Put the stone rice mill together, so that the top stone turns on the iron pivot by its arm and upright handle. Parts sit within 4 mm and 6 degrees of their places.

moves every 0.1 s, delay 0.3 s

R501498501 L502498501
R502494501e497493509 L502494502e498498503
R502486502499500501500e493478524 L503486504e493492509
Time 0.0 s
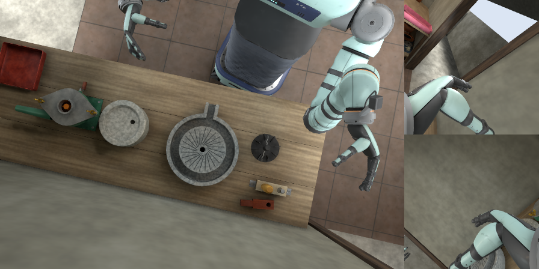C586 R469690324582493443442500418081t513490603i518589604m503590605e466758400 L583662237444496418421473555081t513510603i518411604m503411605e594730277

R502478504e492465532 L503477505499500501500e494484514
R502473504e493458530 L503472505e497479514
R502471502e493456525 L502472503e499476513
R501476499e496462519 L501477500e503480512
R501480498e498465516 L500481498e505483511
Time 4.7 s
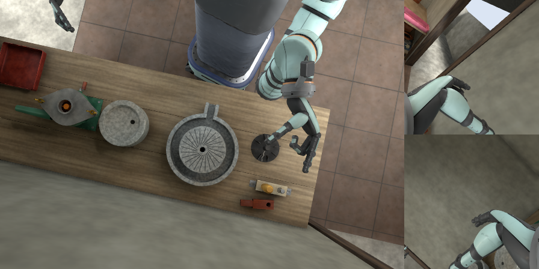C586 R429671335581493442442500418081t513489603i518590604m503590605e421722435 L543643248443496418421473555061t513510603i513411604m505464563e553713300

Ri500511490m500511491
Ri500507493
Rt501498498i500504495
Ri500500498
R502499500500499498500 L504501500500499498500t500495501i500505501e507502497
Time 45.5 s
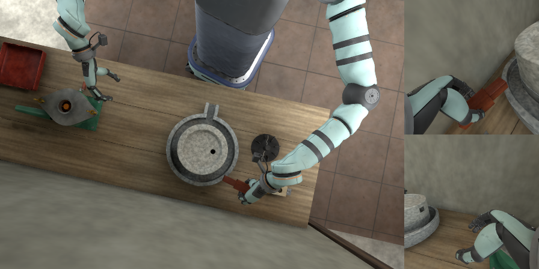C586 R433723299557579476461500408048t512509605i518570605m503570605e411702404 L538741224483598510555501584027t514481604i517442605m503442605e614694290

L507498538501527500500
L507499538501527500500
L508499538501526501500
L506501538501526501500
L505503537500526500500
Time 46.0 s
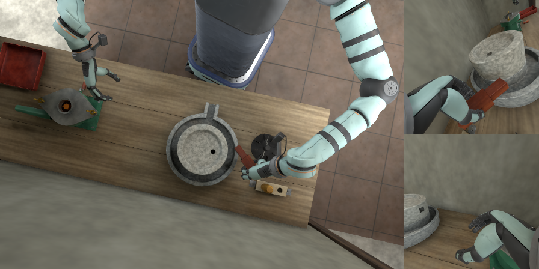C586 R433723299557579476461500408048t512509605i518570605m503570605e411702404 L542739241490598517585500552027t512481605i517442605m503442605e621694293

L503505536500527500500
L500508536501527500500
L498512535501526499500
L496516534501526499500
L493518533501526500500
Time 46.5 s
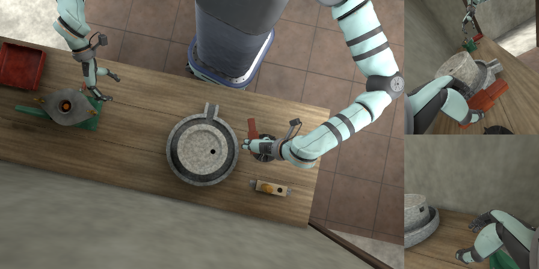C586 R433723299557579476461500408048t512509605i518570605m503570605e411702404 L545741261498598520600500506027t512481605i517442605m503442605e626696296

L492520532500525500500
L493521528500523500500
L494521522501520500500
L496520513500513500500
L499519506500506500500
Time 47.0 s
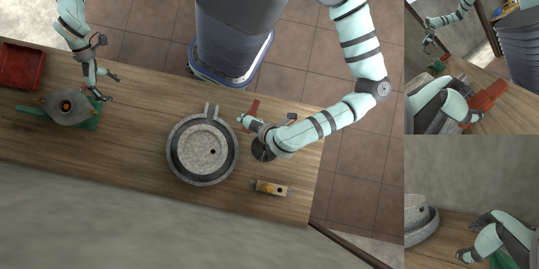C586 R433723299557579476461500408048t512509605i518570605m503570605e411702404 L542751281510598518589500454027t512481605i517442605m503442605e619705295

L501516503500503500500
L500512502
L500507501
L500504501500501500500
hold
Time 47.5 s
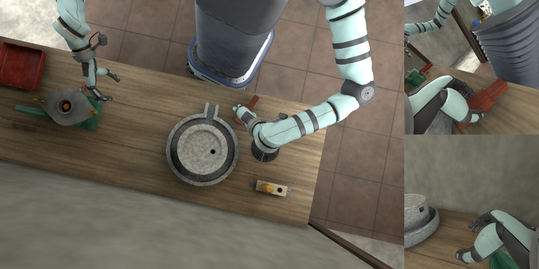C586 R433723299557579476461500408048t512509605i518570605m503570605e411702404 L541761285512598517579500439027t512481605i517442605m503442605e615711296

L501499500
hold
hold
hold
hold
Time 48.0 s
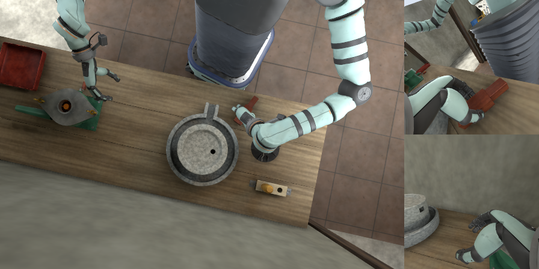C586 R433723299557579476461500408048t512509605i518570605m503570605e411702404 L541764285513598516578500438027t512481605i517442605m503442605e614712296

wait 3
R508499499500498501500 L500499501t501489498i500506499m500504499
R518499497500494502500 Lt500499500i500501500m500501500
R531498495500490503500 L501499500t500501500i500499500m500499500
R542497493501486504500 L501498500
R549498492501484504500 L501493501500498500500i500499500m500499500
R551498492501484504500 L501487501500497500500t500501500i500499500m500499500
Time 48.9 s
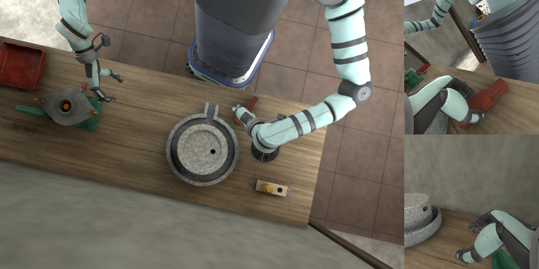C586 R438724298556580480467500406048t512509605i518570605m503570605e412702401 L540764285513598516579500438029t512483605i517441605m503441606e614712296

R551498492501483504500 L502478498500495500500t500507500i500492500m500492500
R551497492500483504500 L503472495501491499500t500513499i500487500m500488499
R551498492500483504500 L505477490503483500500t500509499i500490500
R551498492500483504500 L507485485504476501500t500504500i501495500m500495500
R552498492499484504500 L509489481505474500500
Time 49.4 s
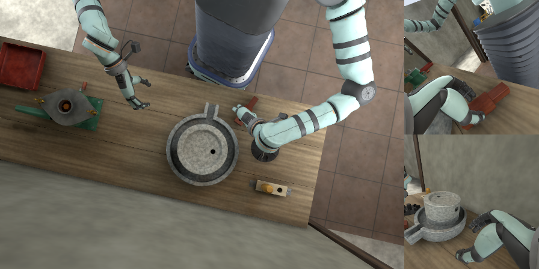C586 R462724294554584496493500400048t512509605i518570605m503570605e416703388 L541759285512598517581500442034t512485605i517438605m503438606e616709295

R551498492498484504500 L510490479505474500500
R551499492498483504500 L510491479504473501500
R551501493498483504500 L509491480504473501500
R550505493498483505500e536503469 L509491481504473500500
R548510493498483504500 L509491480504473500500
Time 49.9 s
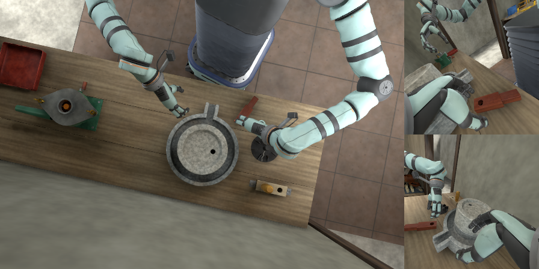C586 R493724289544589513528500404048t512509605i518570605m503570605e430702365 L545751275501596529599503485052t512493605i518428605m503428605e627703299

R546517494498483504500 L510491480504474501500
R544522494497483504500 L509490480503474501500
R542527495496483503500 L509490481504473500500e509484504
R539529495496484503500 L509490481504473500500e508483503
R534530496497486503500 L509490481503474501500e507485503
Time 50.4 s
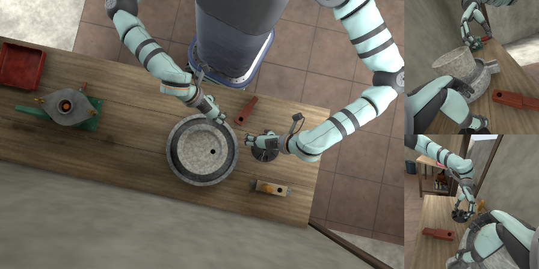C586 R519730285531592523558501419048t512509605i518570605m503570605e451704350 L550746263484593533593503536052t512493605i518428605m503429605e635697302

R527531498497488502500 L509491481502474503500
R516526500497493501500 L509490481501473504500
R506520503499497501500 L509491482501473503500
R500513503 L509491482501473503500
R499507502499500500500 L509490482500473504500
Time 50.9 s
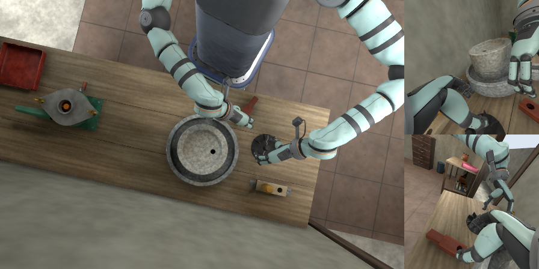C586 R538747282520595525578500437048t512509605i518570605m503570605e471709346 L554742251466590526564502577052t512493605i518428605m503429605e639687305

R500502502 L508490482500473505500
L509491482500473505500
L509491482500473504500
L508490482501473504500
L508490481500472505500
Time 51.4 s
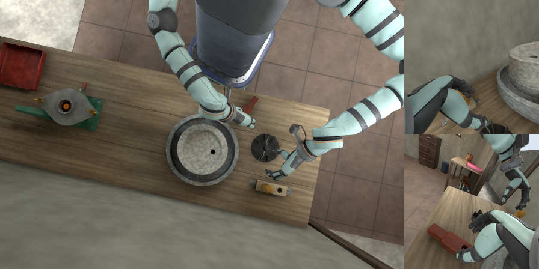C586 R538753282518595524579500439048t512509605i518570605m503570605e473711347 L559738240451587506518503598052t512493605i518428605m503429605e641683306

L508491482500472504500
L507494484500474504500
L505498486500476504500
L501508490500483502500
L497515495500490501500
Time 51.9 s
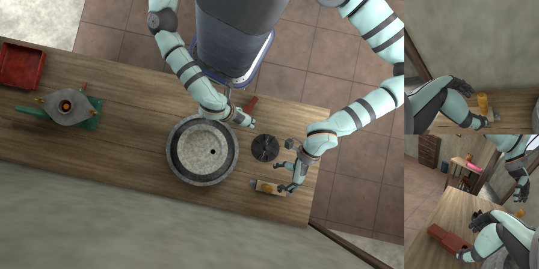C586 R538753282518595524579500438048t512509605i518570605m503570605e472711347 L563733229447583481468502595052t512493605i518428605m503429605e638689304

L497514498500495501500
L498508500500497500500
L499503501
hold
hold
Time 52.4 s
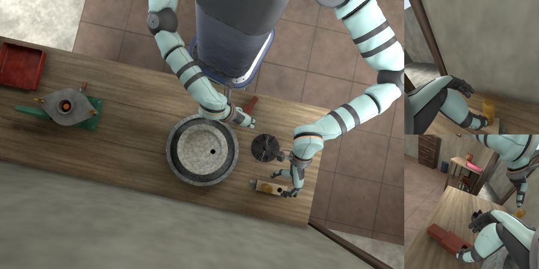C586 R538753282518595524579500438048t512509605i518570605m503570605e472711347 L564739224450581469447500585052t512493605i518428605m503429605e633697301

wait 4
L499497502
hold
hold
hold
R501503503500499500500 L497502501
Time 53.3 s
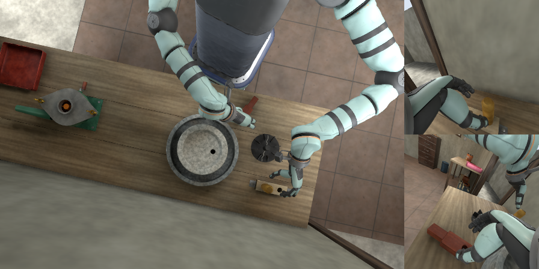C586 R538753282518595524579500438048t512509605i518570605m503570605e473711347 L563740224451581469446500584052t512493605i518428605m503429605e633697301

R502508504500497499500 L495506499499501500500
R503512506e505503501 L492511497
R503515507500499500500e503501500 L490514496
R502516506500499500500e502500500 L490513496
R502514505t500503500i500497500m500497500e502500499 L492512496t500497500i500503500m500503500
R502509504t500506500i500495500m500495500e502500500 L494508498t500495500i500505500m500505500
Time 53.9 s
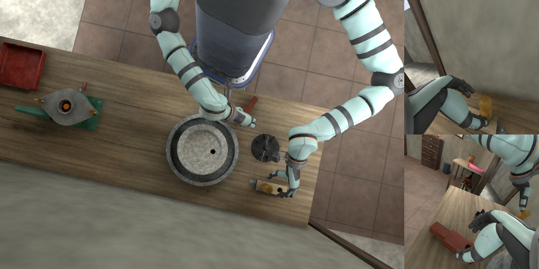C586 R540758284519595525581500441048t512509605i518570605m503570605e474713347 L561744222450581469447500585052t512493605i518428605m503429605e629701300

R501504504i500495500 L496503499i500505500m500505500
R500501503t500504500i500495500m500495500 Lt500496500i500505500m500505500
Rt500504500i500495500m500495500 L499498502t500496500i500505500m500506500
Rt500504500i500495500m500495500 L499498502t500496500i500505500m500506500
Rt500504500i500495500m500495500 Lt500496500i500505500m500506500
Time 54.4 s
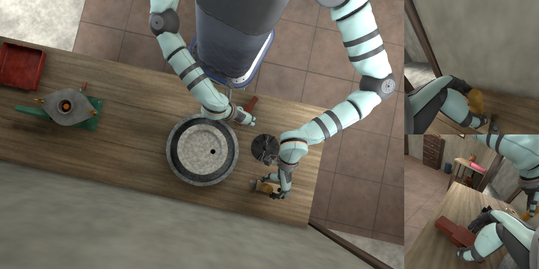C586 R541764285518595525581500441039t513514605i518565605m503565605e474713347 L558749220450581469447500585043t512489605i518433605m503433606e626705299

Rt500505500i500495500m500495500 Lt500495500i500505500m500506500
Rt500500499i500499500m500495500 Lt500495500i500505500m500506500
Rt500505499i500497499m500499500 Lt500495500i500505500m500506500
Rt501511498i500494499m500499499 Lt500495500i500505500m500506500
Rt501516497i500492498m500498499 Lt500500499i500505500m500501500
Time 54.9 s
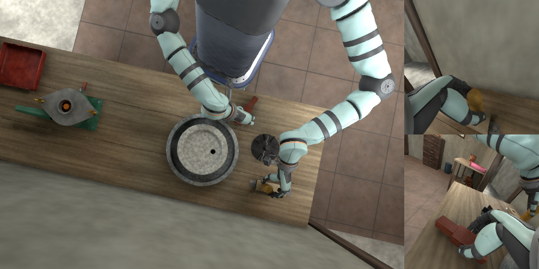C586 R541764285518595525581500441029t513517605i518559606m503559605e474713347 L558749220450581469447500585029t513483605i518441605m503442606e626705299

Rm500497498 Lt500496499i500501500m501502499
Rt501515497i499490498m500495499 Lt501490498i500503499m501504498
Lt501484497i499506498m500505498
Rm500494499 Lt501484496i499508497m500506497
R499498502
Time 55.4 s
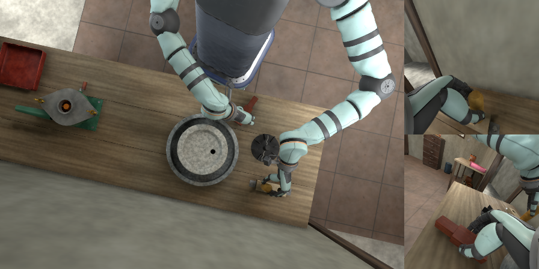C586 R541764285518595525581500441028t513519604i518558605m503559605e474713347 L558749220450581469447501585024t512482605i518445606m503445606e626705299

hold
hold
hold
R499493502 L500494501
R499486502 L500490501
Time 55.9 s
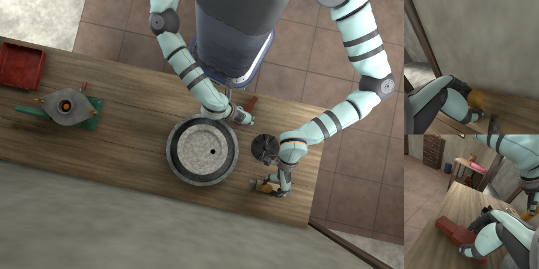C586 R541764285518595525581500441027t513519605i517558606m503558606e474713347 L558749220450581469447501585022t513480604i517445605m503445605e626705299

R499476502500501500500 L500484502
R498467502500503500500 L499478503500501500500
R492456500500507500500 L496473506500503500500e503485497
R487448499500512500500 L493470509500505500500
R484445498500514500500 L490468513500506500500
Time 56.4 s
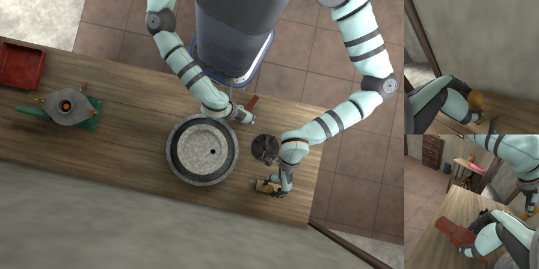C586 R540755285519595525580500440027t513519605i517558606m503558606e469709346 L557744220450581469448500585022t513480604i517445605m503445605e627702298

R483446498500514499500 L489468516500507500500
R482447498500514499500 L488468516500507500500
R478449496500515500500 L487468516500507500500
R469457493500516500500 L487467516500508500500
R459467491500516500500 L487468517500508500500
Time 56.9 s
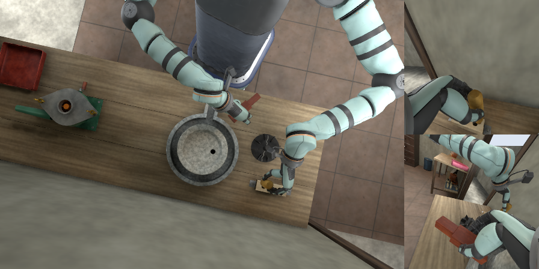C586 R532727283525595519562500422027t513519605i517558606m503558606e455693346 L552728227447581475457500590022t513480604i517445605m503445605e630693298

R452480490500515500500 L486469518500508500500
R448491489500515500500 L484472520500508500500
R446496488500515500500 L482476522500508501500
R446498488500514500500 L481480524500508500500
R446498488500514500500 L480486526500508500500
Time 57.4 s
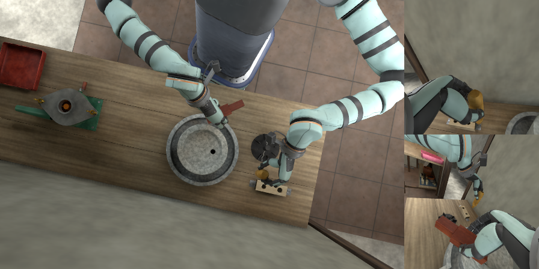C586 R509712277529595511536500407027t513519605i517558606m503558606e442683351 L545712236444581483471501596022t513480604i517445605m503445605e630686297

R446499487500514500500 L478491528500508500500
R447502488500515500500 L477495529500508500500
R448507489500515500500 L477498529500508500500
R452517489500515501500 L477500528500508500500
R458528490500515501500 L477502528500508501500
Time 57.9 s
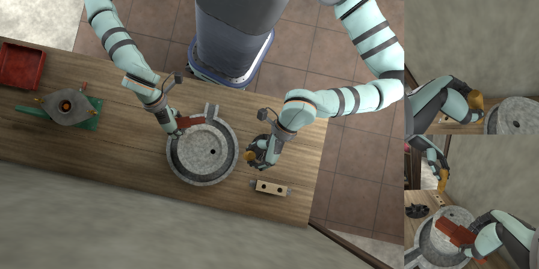C586 R480713270532595503510500400027t513519605i517558606m503558606e433683358 L533706250442581491486501599022t513480604i517445605m503445605e627685295

R465536492499515500500e498515504 L478504528500507501500
R475540494499514500500 L479506527500507500500
R492530496499509501500 L482506523500506500500
R509519496500504501500 L486505518500505500500
R513509497500502500500 L491503513501503500500
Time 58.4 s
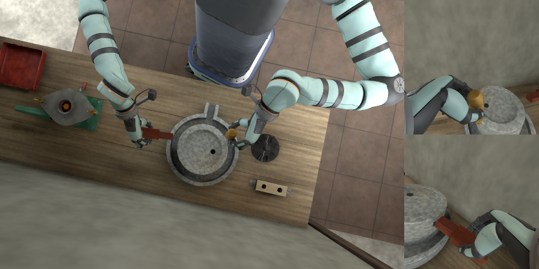C586 R458729264531595494482500402027t513519605i517558606m503558606e430689361 L521708265441581499499501600022t513480604i517445605m503445605e620689292

R510504499 L495501509501502500500
hold
hold
L499498502
hold
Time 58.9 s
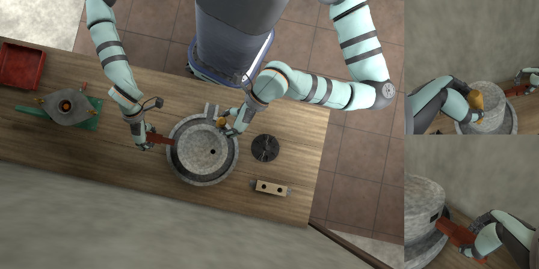C586 R462735262531595493478500403027t513519605i517558606m503558606e433692359 L516711271441581503505500600022t513480604i517445605m503445605e616691290

Rt500514497m501495498
R501498502
hold
hold
R501498501499500500500
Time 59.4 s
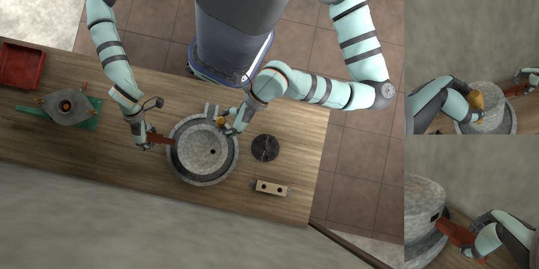C586 R462735262531595493478500403027t512519605i517558606m503558605e433692360 L516711271441581503505500600022t513480604i517445605m503445605e616691290

R503498500
R506499500499499500500
R507499499
R508498499499500499500
R509498500
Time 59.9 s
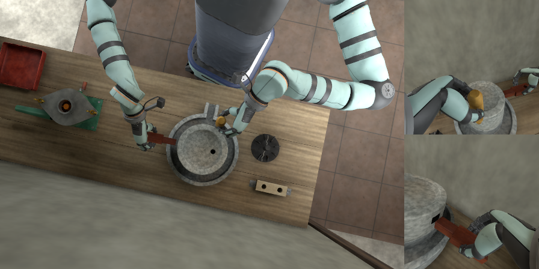C586 R464735261531595492478499402027t512518605i517558606m504559605e433693359 L516711271441581503505500600022t513480604i517445605m503445605e616691290

R510498500
R511498499
R511498499
R512498499
R513498499 Lt500486497i500509498m500505499
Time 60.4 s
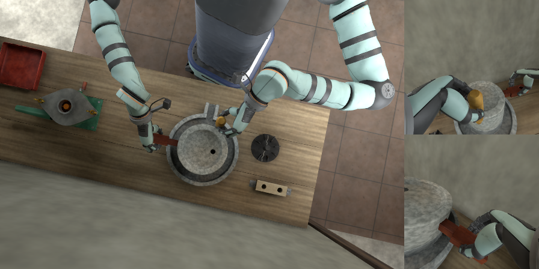C586 R468735260531595491478498402027t512518605i517558606m504558605e435693357 L516711271441581503505500600022t513480604i517445605m503445605e616691290

R512499499
R510499500
R507498500
Rt502514497i500491497
R501498502
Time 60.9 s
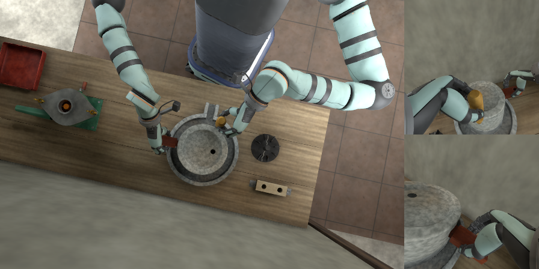C586 R475736259531595491478498402027t512518605i517558606m504558605e439693355 L516711271441581503505500600022t512480605i518445605m503445606e616691290

hold
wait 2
Rt501507499i500495499m500497499
Rt500501500i500500501m500499500
Rt500499500i500501500m500501500
Rt500499500i500501500m500502500 L499498501
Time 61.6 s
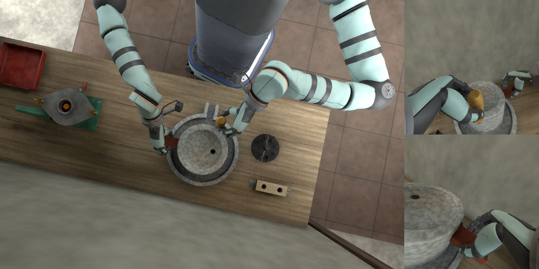C586 R476736258531595491478498402028t512518605i517558605m504558605e439693355 L516711271441581503505500600022t512480605i518445605m503445606e616691290

R500494501t500498500i500502500m500502500 L493496500
R500490501t500497500i500503500m500503500 L485494498499499500500
R499483502t500492500i500508500m500508500 L472493495499497500500
R498478504500500499500t500488500i500513500m500513500 L460493492500496500500
R489477511499501497500t500485500i500516500m500516500 L453494491500495500500
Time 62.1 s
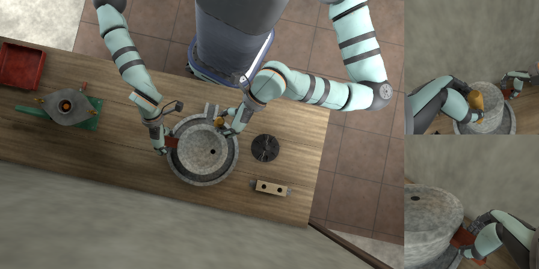C586 R476734258531595491478498402033t512515605i517561606m503561605e439692354 L513710270441581502504501600022t512480605i518445605m503445606e612692289

R479479520498503495500t500486500i500515500m500515500 L451496491500494500500
R471487529498504494500i500510499e468497529 L450497492499494500500
R466495534498503493500 L451497492499494500500t502486496
R464498536498503492500 L452498491499495501500
R464498536499504492500 L456501491499495501500e454495508
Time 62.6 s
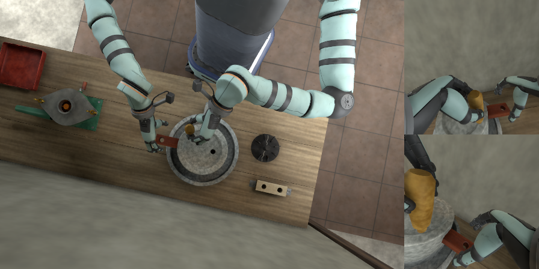C586 R468724266537592488474497403072t512497605i518582606m503581606e429688363 L488708264442581497495500600022t512480605i518445605m503445606e584693285

R464498536499504492500 L472508495
R465498535498504492500 L489513498
R466499534498504493500 L499512499
R467499533499503493500 L501507500500499501500
R472499529499503494500 L501503501
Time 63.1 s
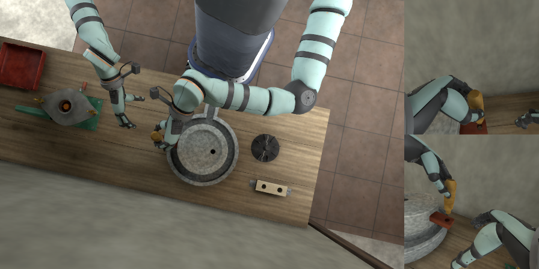C586 R448723284549585481467498406075t512496605i518583605m503583606e414690386 L469712260442581493489501599022t513480604i518445605m503445606e566693287

R477499523499503495500
R484498515
R492498509500501498500
R498499505
hold
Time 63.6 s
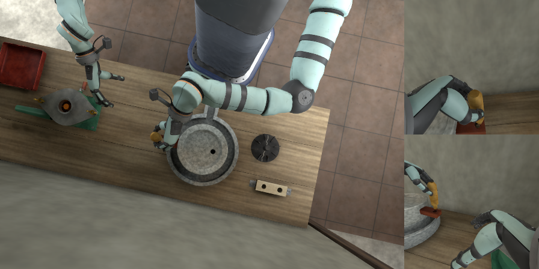C586 R434723298555580476462499408075t512496605i518583605m503583606e409689402 L469714260441581492488501599022t513480604i518445605m503445606e565694288

hold
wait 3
L502498500
R503498500 L504498500
R503498499 L504499500
hold
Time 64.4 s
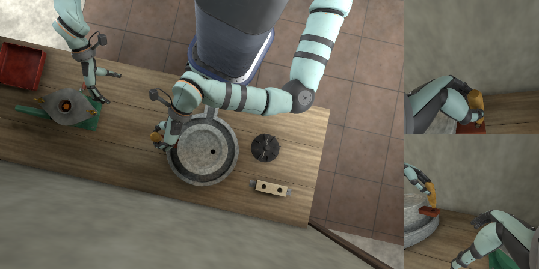C586 R433723299556579476461500408075t512496605i518583605m503583606e408689405 L469714260441581492488501599022t513480604i518445605m503445606e565694288

hold
L501498501
hold
L501499500500500499500
L501501500500500497500
L500503499501500495500
L500505499502500495500
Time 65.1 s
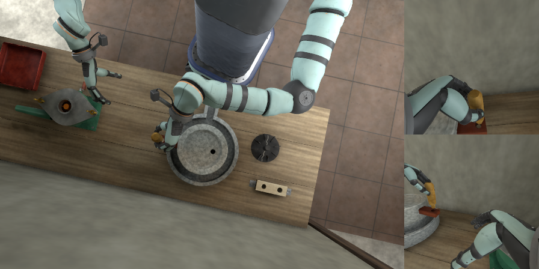C586 R433723299556579476461500408075t512496605i518583605m503583606e408689405 L470714260442581492488501599022t513480604i518445605m503445606e566694288

L501506499501500496500
L502508500
L502509501
L502509501
L502508500
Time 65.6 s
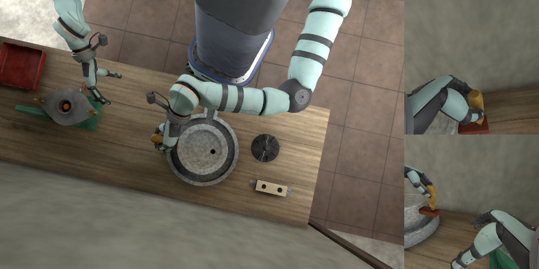C586 R433723299556579476461500408075t512496605i518583605m503583606e408689405 L470718259448585494488500599022t513480604i518445605m503445606e563694288

L502505501
L502502501
hold
hold
hold
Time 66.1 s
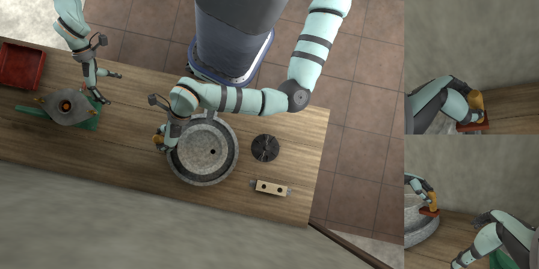C586 R433723299556579476461500408075t512496605i518583605m503583606e408689405 L470723259448585494488500599022t513480604i518445605m503445606e564697289

hold
Lt501492499i500506499m500504499
Lt500499500i500501500m500501500
Lt500501500i500499500m500499500
Lt500501500i500498500m500498500
L503495501t500501500i500498500m500497500
L506491501t500502500i500497500m500497500
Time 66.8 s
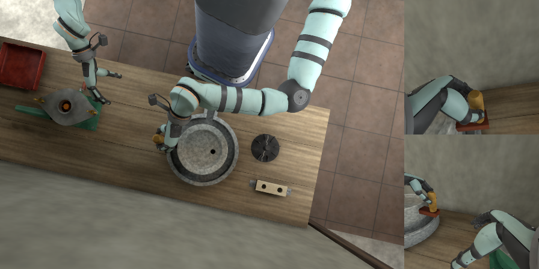C586 R433723299556579476461500408075t512496605i518583605m503583606e408689405 L470723259448585494488500599024t513481605i518444606m503445606e564697289

L510485501t500506500i500493500m500491500
R502498501 L513480502t500511499i500488499m500487499
L516476503t500515500i500484500m501484499
L520475503t500516500i500483500m501484499e515487494
L527477504t500510500
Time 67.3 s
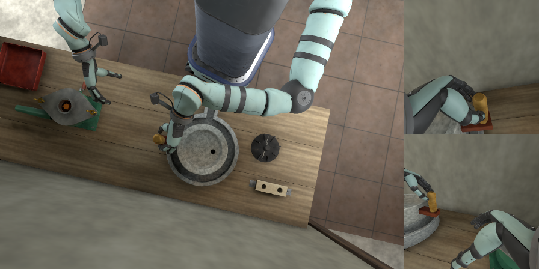C586 R433723299556579476461500408075t512496605i518583605m503583606e408689405 L473719259448585493488500599035t513485605i518438606m503438606e566695288

L535481505
L541487506
L544493506
L540496506
L532497505
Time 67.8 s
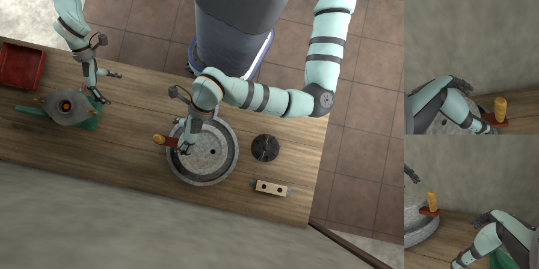C586 R433723299557579476461500408075t512496605i518583605m503583606e408689405 L487707261448585493488500599069t512501605i518420606m504420605e577690285

L522497504
L514498503
hold
hold
hold
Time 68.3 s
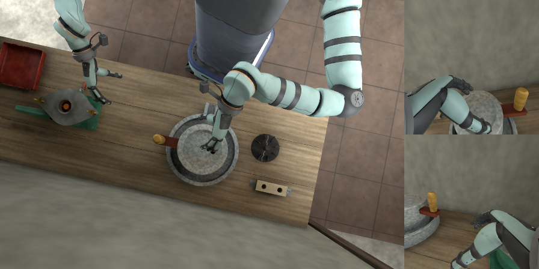C586 R433723299556579476461500408075t512496605i518583605m503583606e408689405 L504706264448585494488500599070t512502604i518419606m504420605e596688284

hold
hold
hold
hold
hold
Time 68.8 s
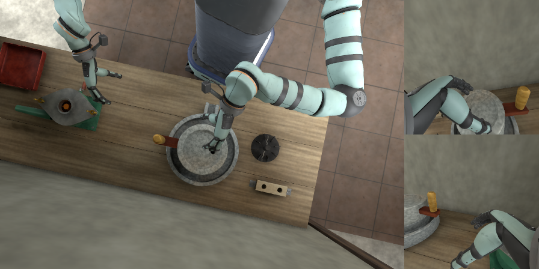C586 R433723299556579476461500408075t512496605i518583605m503583606e408689405 L504706264448585494488500599070t512502604i518419606m504420605e596688284

hold
hold
hold
hold
hold
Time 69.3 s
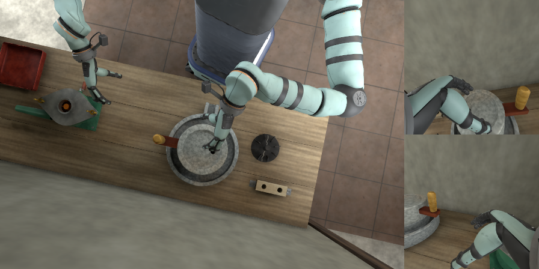C586 R433723299556579476461500408075t512496605i518583605m503583606e408689405 L504706264448585494488500599070t512502604i518419606m504420605e596688284

done
